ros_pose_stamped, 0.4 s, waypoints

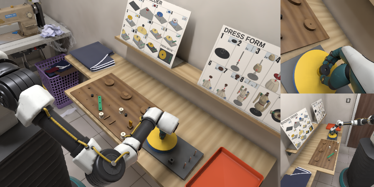R 427 -502 73, 0 -1 -100, 97 25 -1, 23, tips 15 28 124, 24 68 126, 6 65 125, -10 41 57, -22 42 51. Base. Camera -245 -697 919, 67 34 -66, 51 -86 8
pose: {position: {x: 0.4275, y: -0.5025, z: 0.0728}, orientation: {x: 0.613, y: 0.790, z: -0.005, w: 0.001}}
gripper: {position: 0.0233}
thumb: {thumb_x: 0.0148, thumb_y: 0.0278, thumb_z: 0.1239}
index: {index_x: 0.0242, index_y: 0.0677, index_z: 0.1255}
middle: {middle_x: 0.0058, middle_y: 0.0647, middle_z: 0.1251}
ring: {ring_x: -0.0100, ring_y: 0.0413, ring_z: 0.0569}
little: {little_x: -0.0217, little_y: 0.0415, little_z: 0.0511}
base: {forward: 0.0000, left: 0.0000, turn_left: 0.000}

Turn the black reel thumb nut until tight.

pose: {position: {x: 0.4268, y: -0.4998, z: 0.0730}, orientation: {x: 0.807, y: 0.591, z: -0.001, w: 0.001}}
gripper: {position: 0.0081}
thumb: {thumb_x: 0.0174, thumb_y: 0.0336, thumb_z: 0.1224}
index: {index_x: 0.0231, index_y: 0.0616, index_z: 0.1239}
middle: {middle_x: 0.0058, middle_y: 0.0606, middle_z: 0.1239}
ring: {ring_x: -0.0101, ring_y: 0.0430, ring_z: 0.0557}
little: {little_x: -0.0212, little_y: 0.0411, little_z: 0.0511}
base: {forward: -0.0001, left: -0.0001, turn_left: 0.000}
